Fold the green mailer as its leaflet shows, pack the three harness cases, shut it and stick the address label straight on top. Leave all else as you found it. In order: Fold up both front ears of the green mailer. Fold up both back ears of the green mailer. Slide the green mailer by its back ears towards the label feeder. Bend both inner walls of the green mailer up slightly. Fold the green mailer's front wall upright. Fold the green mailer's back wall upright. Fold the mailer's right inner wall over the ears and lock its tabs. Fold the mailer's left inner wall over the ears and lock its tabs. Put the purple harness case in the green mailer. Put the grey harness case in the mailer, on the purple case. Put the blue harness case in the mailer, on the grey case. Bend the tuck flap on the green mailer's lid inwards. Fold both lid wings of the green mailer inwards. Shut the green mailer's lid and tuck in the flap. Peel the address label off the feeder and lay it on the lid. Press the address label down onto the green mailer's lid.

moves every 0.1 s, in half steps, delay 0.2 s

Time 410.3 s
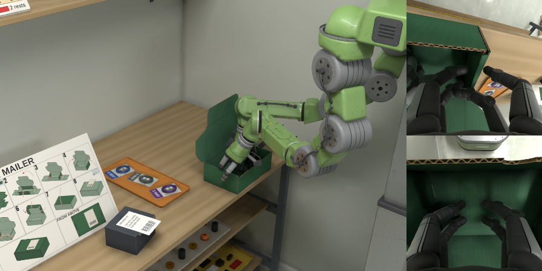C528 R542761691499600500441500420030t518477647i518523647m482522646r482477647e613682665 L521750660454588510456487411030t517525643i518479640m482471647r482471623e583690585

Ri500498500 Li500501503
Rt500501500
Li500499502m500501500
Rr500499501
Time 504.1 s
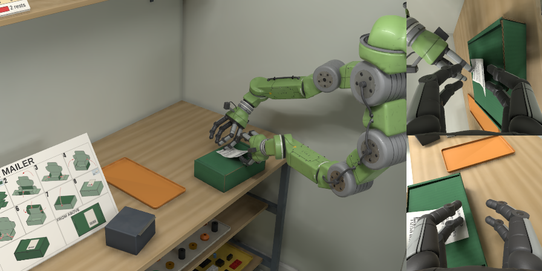C528 R520741703440572465451501587044t518470647i518530647m482530647r482470647e611663682 L542736681458547578522588459045t518531647i518470647m482470647r482530647e604692566

L509500489
Rr500500502
L499502501
hold
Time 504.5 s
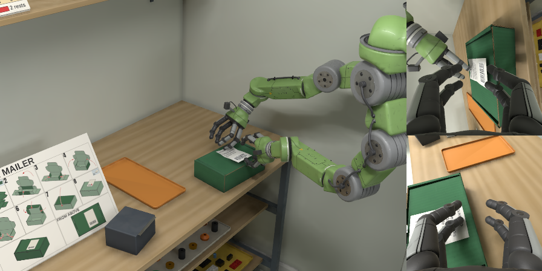C528 R520741703440572465451501587044t518470647i518530647m482530647r482470647e611663682 L546735677458547578522588459045t518531647i518470647m482470647r482530647e606692561

hold
hold
R505498493e518522484 L507486493
R506470492503498500500 L514470480499500499500
R510468478503492503500 L497466457489500494500
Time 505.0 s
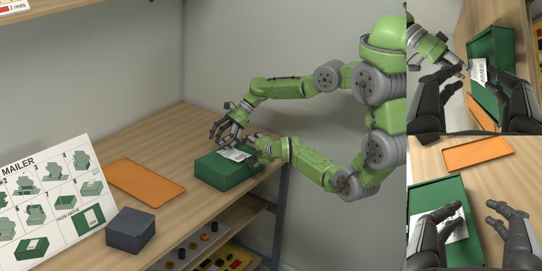C528 R520741703440572465451502587044t518470647i518530647m482530647r482471647e611663682 L546735677458547578522588459045t518531647i518470647m482470647r482530647e607692561

R518484460503486503500r500500499 L477472435479500489500e509494484
R521498449501482501500r500500498e508512488 L466472426474500486500e503490495
R520502450500480500500 L463476426473500484500
R518504451500482500500 L460476428473500484500
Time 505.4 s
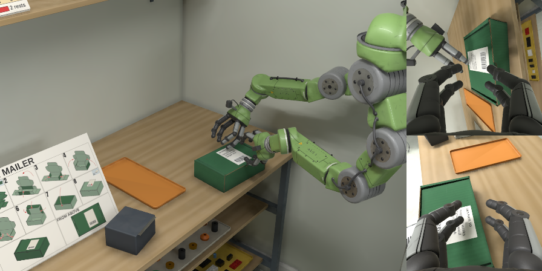C528 R522737697443572462445500583044t518470647i518530647m482530647r482470648e616667676 L544729666461557572527582450045t518531647i518470647m482470647r482530647e609690556

R517510456499484501500 L463480434475500487500
R511528474499490501500 L477488459483500493500
R505544490500496500500 L492496485492500497500
R503530497 L500498497
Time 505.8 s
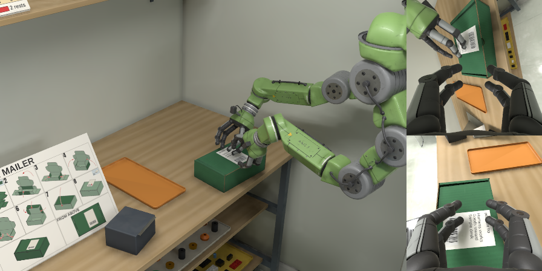C528 R526739687448572455435500576044t518470647i518530647m482530647r482470647e618670672 L536725651468573561535569436045t518531647i518470647m482470647r482530647e609686557

R510520493m500504502
R509494495m500505502
R510468493497498497500m500504502
R521470478499492499500
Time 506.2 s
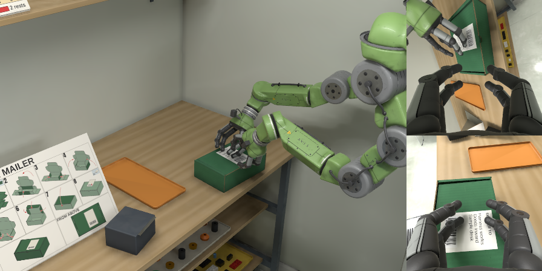C528 R526741687447572455434499575044t518470647i518530647m482529646r482471646e617670673 L536724650469574559535567435045t518531647i518470647m482470647r482530647e608686558

R537498464500486500500m500499500
R530528470
R513544488
R501532499
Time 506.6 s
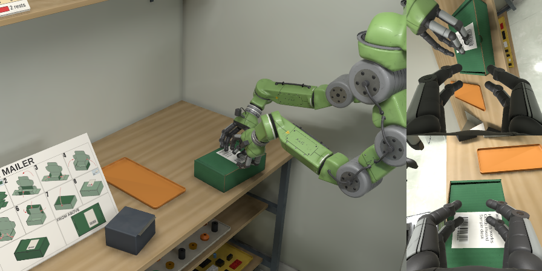C528 R531739682451573452429500571044t518470647i518530647m482531647r482470646e622672669 L536725651469575559535567434045t518531647i518470647m482470647r482530647e608686557

R506520497
R507492496
R511466501m500503502
R527470527
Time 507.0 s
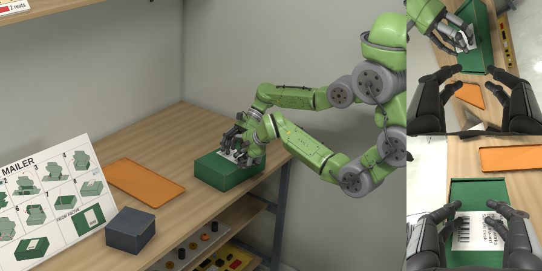C528 R531741682450572452429498571044t518470647i518530647m482529646r482470646e621672670 L536724650469574559535567434045t518531647i518470647m482470647r482530647e608686558

R547496544
R538528530m500499500
R515544511m500499499
R500532500
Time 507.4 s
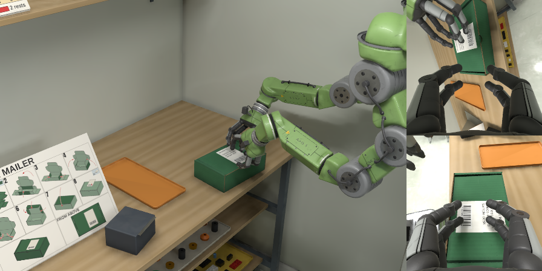C528 R538739688451572451429500571044t518470647i518530647m482531647r482470646e625672670 L536724651469575559535567434045t518531647i518470647m482470647r482530647e608686557

R504520496
R506492495m500504502
R503466500
R482468519499506499500
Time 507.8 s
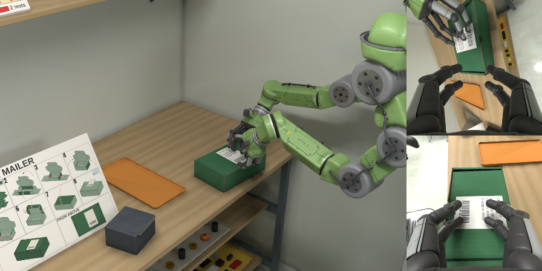C528 R538741689450572452429499571044t518470647i518530647m482529645r482470646e624673672 L536724650469574559535567435045t518531647i518470647m482470647r482530647e608686558

R469496531499512499500
R476528521500510500500m500499500
R493544507
R501532499
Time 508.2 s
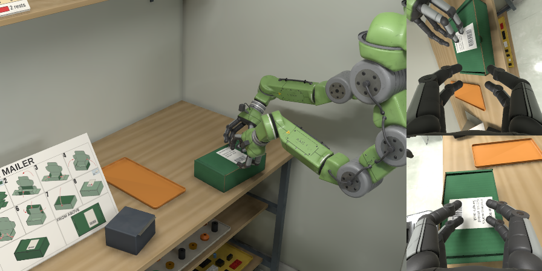C528 R533739694449572453433501574044t518470647i518530647m482531647r482470646e622670674 L536724651469575559535567434045t518531647i518470647m482470647r482530647e608686558

hold
Rm500504502
Rm500504502
Rr500499501
